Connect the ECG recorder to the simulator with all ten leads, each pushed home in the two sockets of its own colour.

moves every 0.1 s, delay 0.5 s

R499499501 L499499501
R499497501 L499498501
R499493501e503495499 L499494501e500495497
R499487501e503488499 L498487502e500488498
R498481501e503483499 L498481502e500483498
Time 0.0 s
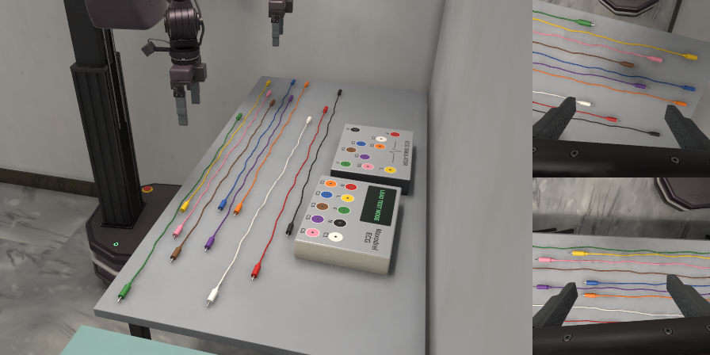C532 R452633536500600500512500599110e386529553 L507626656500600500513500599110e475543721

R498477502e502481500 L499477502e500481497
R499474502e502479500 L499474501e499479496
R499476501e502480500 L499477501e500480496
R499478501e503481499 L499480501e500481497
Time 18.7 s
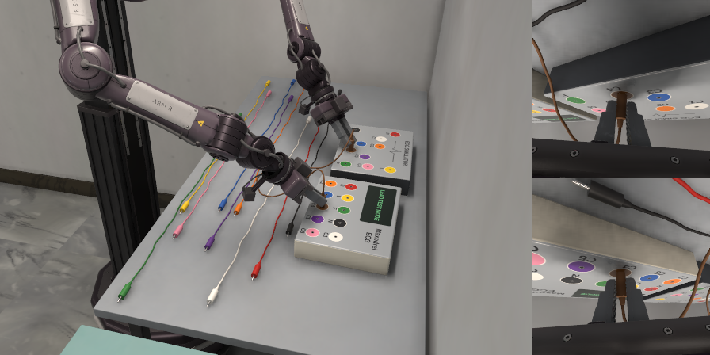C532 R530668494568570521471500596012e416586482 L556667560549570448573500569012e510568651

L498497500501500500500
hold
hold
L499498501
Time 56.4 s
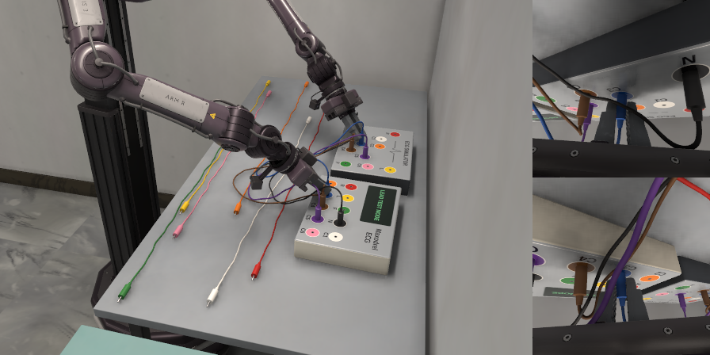C532 R534668506568570521470500595012e419586482 L564667568548570448573500568012e495579659

hold
R498499500500500500511 L498499500500500500511
hold
hold
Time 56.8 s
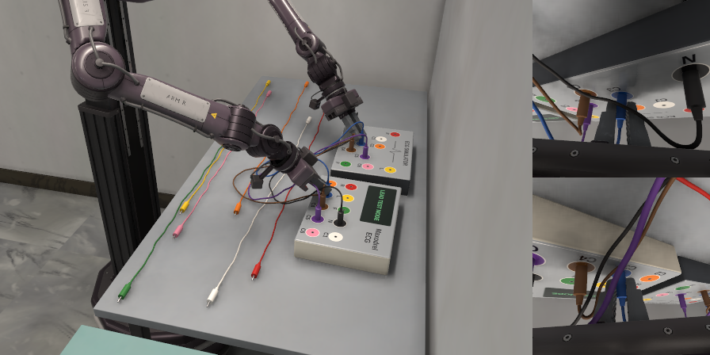C532 R534668506568571521470500595012e419585482 L564667568549570448573500569012e495579660

hold
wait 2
L500499501
R498495499 L498491502
R496490499499500499500 L495481505
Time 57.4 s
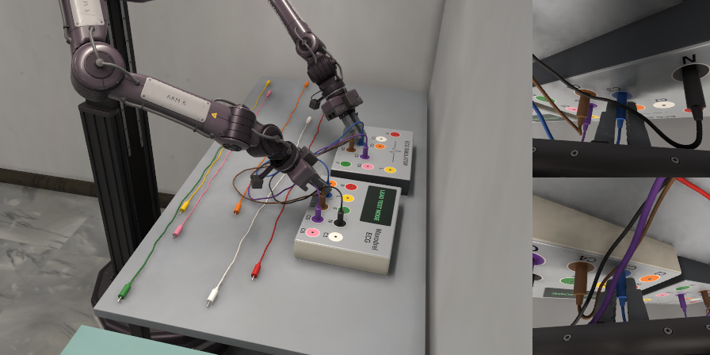C532 R534668506568571521470500595015e419585482 L564667568549570448573500569012e495579660

R492482498495499498500 L489468512504503501500
R489476498489498496500 L485457520508505502500
R487473497483496495500 L484459532512507503500
R486473498480495495500 L483471544515509504500
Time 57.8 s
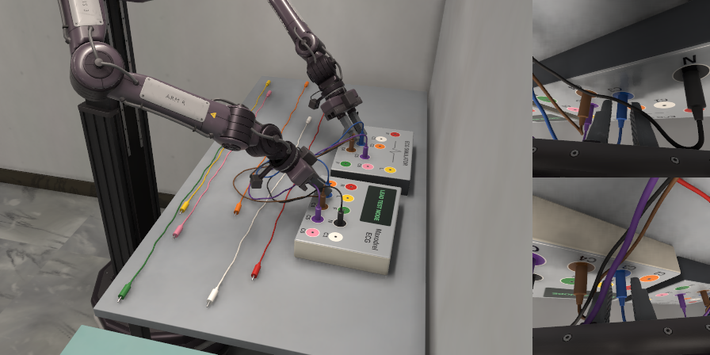C532 R534668506567571521470500595023e419585482 L564667568549571448573500569022e495579660

R483477500478495496500 L485485552516510504500
R481480501476495497500 L487496555516510504500
R477485502476496499500 L487502557516510505500
R474490504476497502500 L487504558517511505500
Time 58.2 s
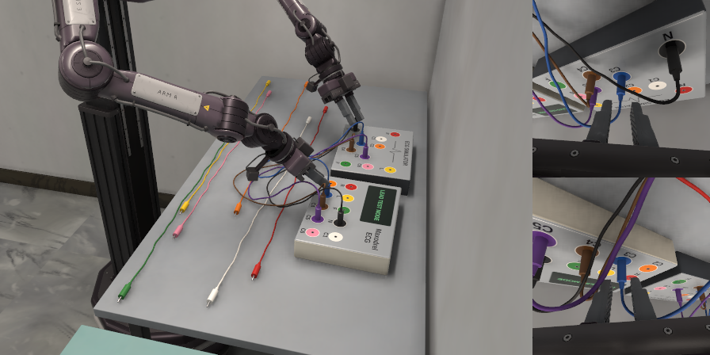C532 R531661505569570516469509595023e413583478 L560654573546574451575497566023e495570670

R472496505477497505500 L487504557517511504500
R472500506478497507500e508499498 L488504557517510504500
R471504507479497511500 L487504557517509504500
R472506507481498514500 L487503556516509504500
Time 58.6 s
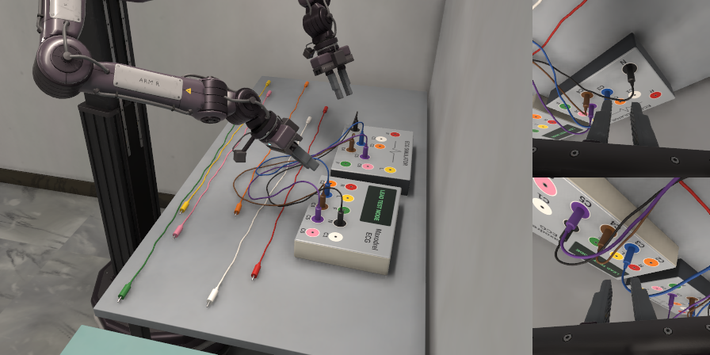C532 R524650505573569499463540584023e406579473 L554647594536586464584488553023e495555681

R473508507483499516500 L487504556516510505500
R474511506485499518500 L487505556517510505500
R476514506488498520500 L488507556517510504500
R477516506490498522500 L488510555516510504500
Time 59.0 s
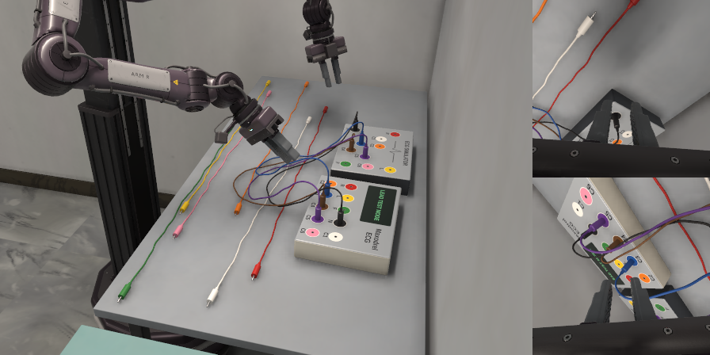C532 R512648507569569478456564563023e405578471 L548649620525595482592482535023e493545687

R476518506492498523500 L487515554516510504500
R478519505493498523500 L487520552517510504500
R481522504494498523500 L488524550517510504500
R483523504496497523500 L488526548516510503500
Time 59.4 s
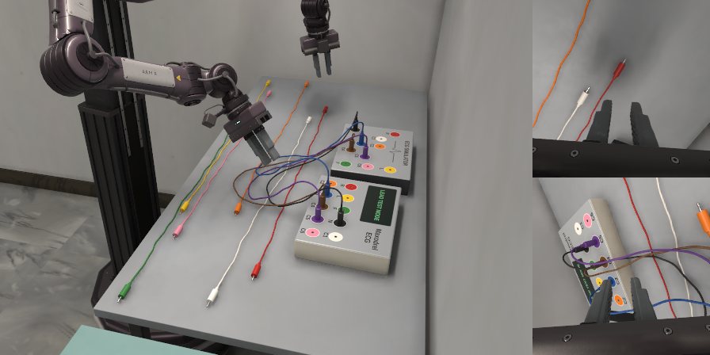C532 R500652510552576461438565544023e414579473 L543651645517598503597482517023e491539690

R484522504497497524500 L489525545516509503500
R486519503497497524500 L490522539516509504500
R490514502498497520500 L493515529514509503500
R492510501499498515500 L495510519511507502500e504513493
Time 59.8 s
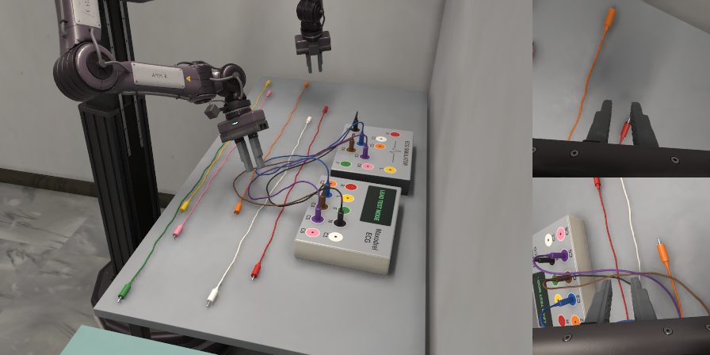C532 R491659512526584452418545534023e414586481 L538657669513596525599487497023e490538690

R495505500500499509500 L496504510507504501500
hold
hold
L499499499
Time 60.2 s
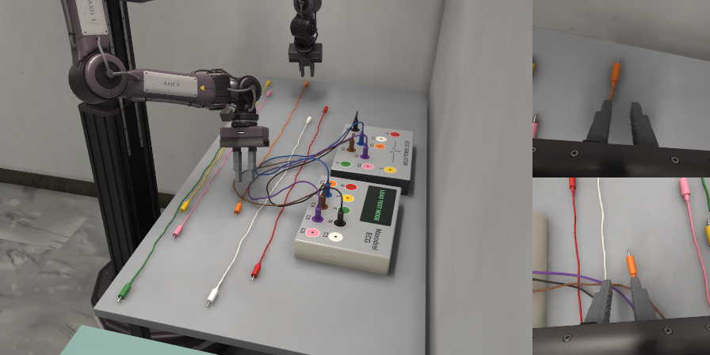C532 R485669514497585447405514528023e415594495 L534669689513588545598496481023e491546688

L500500500
R498504491494498500500 L502505507505499498500
R495511481488495502500 L504510516511500497500
R495516479487495502500 L503515516513500497500
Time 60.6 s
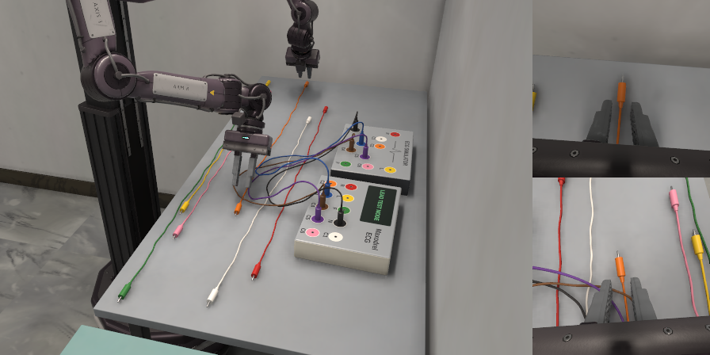C532 R483672515485583447403499526023e417596500 L533672694514583554596500474023e491549687

R497518485489495502500 L502517511511500496500
R498517492493497501500 L500517506507500497500
R498514497 L499514503
R498509500 L499508500
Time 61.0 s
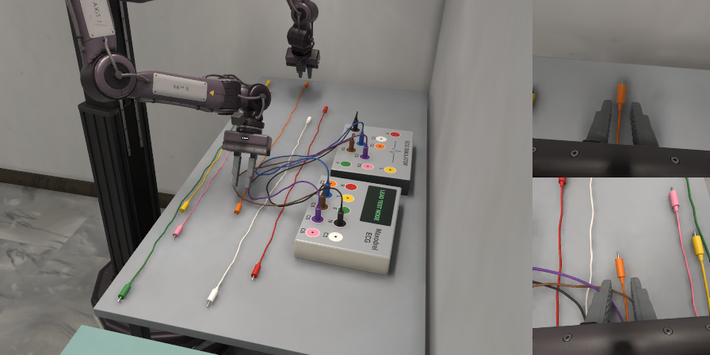C532 R482673513486581444403500525023e419595500 L533673696515581556597500474023e492551686

L499502499
hold
R499501500501500500478 L499500499500500500478
hold
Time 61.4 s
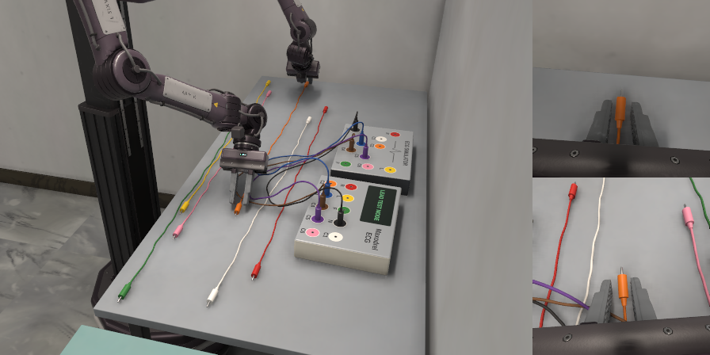C532 R481680507488570430402501518023e425594500 L535680701518571568597500474023e492562680

hold
hold
hold
hold
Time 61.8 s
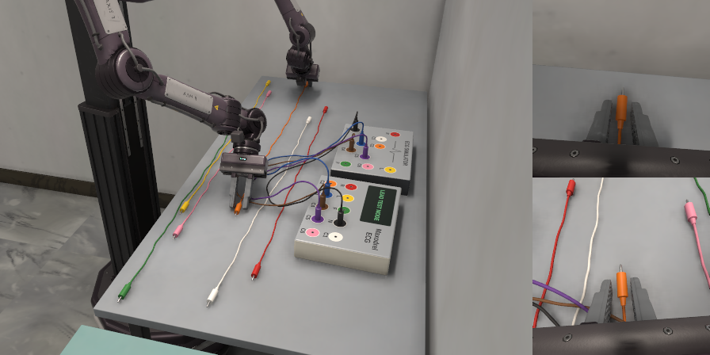C532 R481682507488570430402501518022e426594502 L535682701518570568597500474023e492564678

hold
hold
R500491499 L499489499
R500478500501499499500 L497476499499500500500
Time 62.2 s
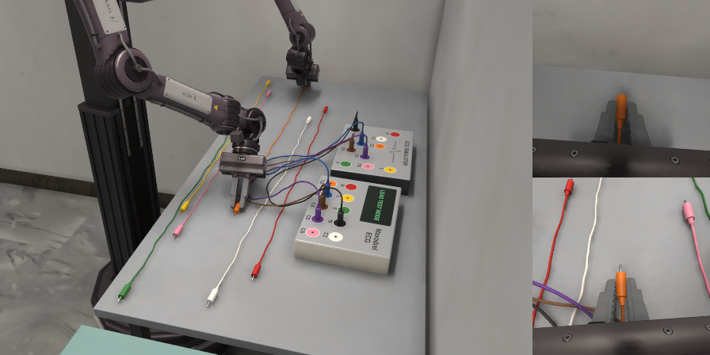C532 R480682507487570430402500519012e425594502 L535682701518570569597500474012e492564678

R495463504503496496500 L490460499496499499500
R488456510506492492500 L480454496492497499500
R478464520509489489500 L466464489489495499500
R474477527512488487500 L458480478487494498500
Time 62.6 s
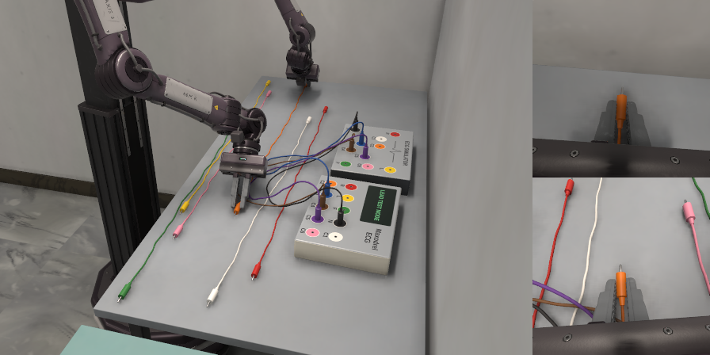C532 R481682507487570430402500519012e426594502 L535682701518570569597500474012e492564678

R490484521513488486500 L472487462486494498500
R512485510514489485500 L493487450485494498500
R524487503515490485500 L507488443485494499500
R525488500516492485500 L511488443485494499500
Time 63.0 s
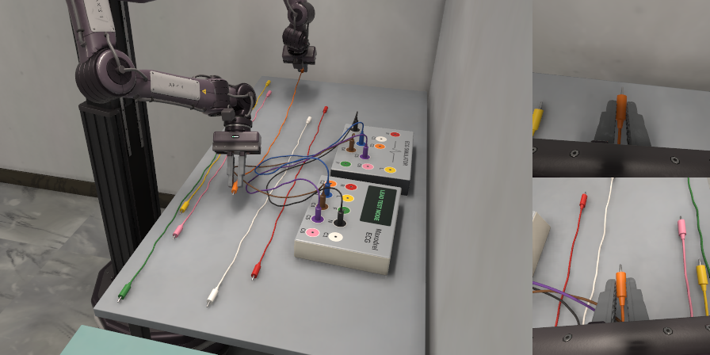C532 R478666510499576435401508510012e419591490 L530666700518576563597496477012e490549687

R524487500517494484500e483483482 L511488443485494498500
R523486500517496484500 L510488444485494497500
R523488500517498484500 L510489443485494497500
R524489500517501484500 L511490443485494498500
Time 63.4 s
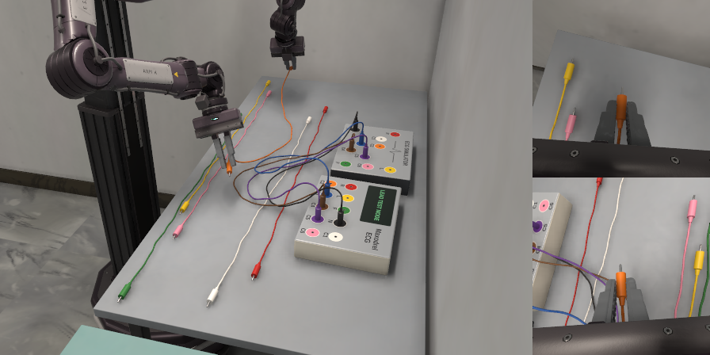C532 R477659518527584453404529497012e414582476 L520660682515587546599490487012e489538692

R525490500517504484500 L511491443485494498500
R526490500517506485500 L512491443485494498500
R525490500517508486500 L512491443485495498500
R524490500517510487500 L511491444485495498500e509514489
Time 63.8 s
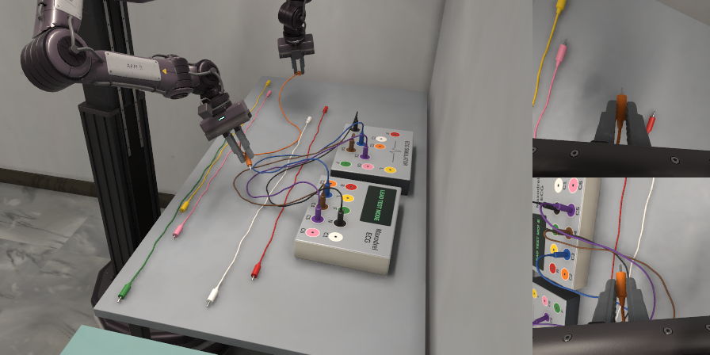C532 R489654518550584477414551500012e407575468 L526655657515595527599485499012e490539690

R525490500517511488500 L510490444485494497500
R525491500517512489500 L511490444485494497500
R526492500517513490500e508510509 L514491444485494498500
R526493500517513491500 L519491445485494498500
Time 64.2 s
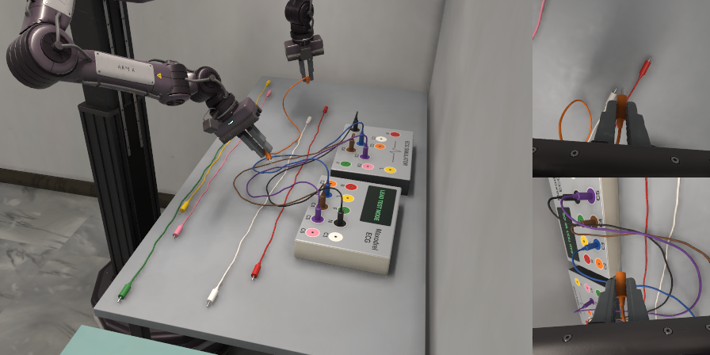C532 R500650518567574494428567521012e402572466 L532651632516598507598483512012e493544688

R527494500518513493500 L526493450486495498500
R526496500519513495500 L533493454485494497500
R526497500519512498500 L539494459485494497500
R526500500520510502500 L543495463485494497500
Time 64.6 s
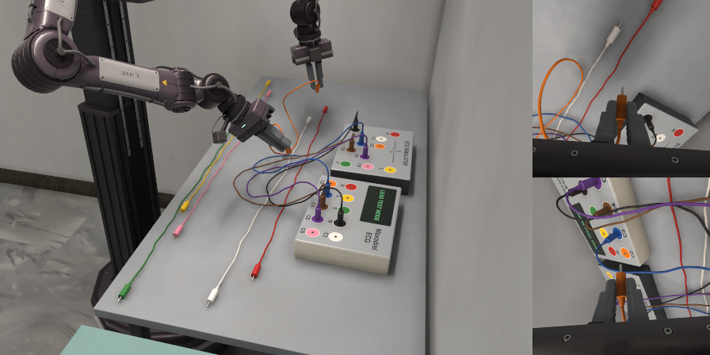C532 R512646518578562499447569550012e402576469 L537647607520597486596484524012e496551683

R524505500521508506500 L545497465485494497500
R522510500521506508500 L544502466485494497500
R517514500520504510500 L538511471485494497500
R511516500519502512500 L530519477486495498500
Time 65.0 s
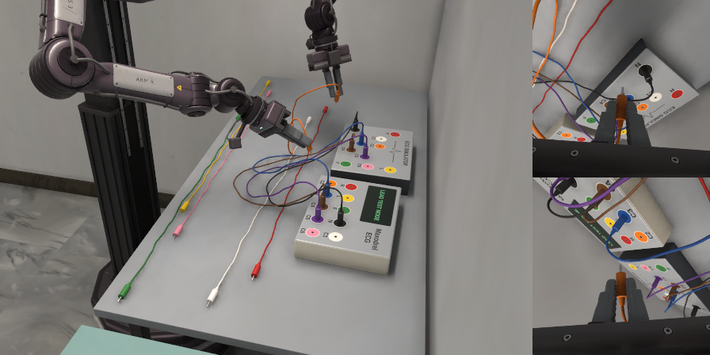C532 R524644518584555498465555576012e406581474 L550644585525591467593488536012e499560675

R505512500515501511500 L518519486488495498500e500514481
R501507500511500509500 L508515493491496498500
R499503500507499505500 L501509499
hold
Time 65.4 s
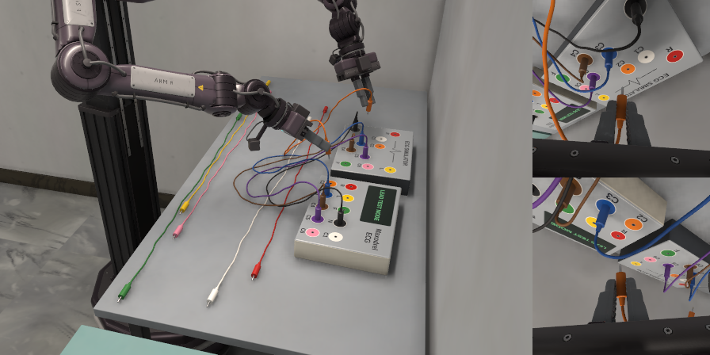C532 R535647518578562507471526592012e412584478 L570645570531581450589494546012e503568664

R499499500500500500500 L499499501500500499500
hold
hold
hold
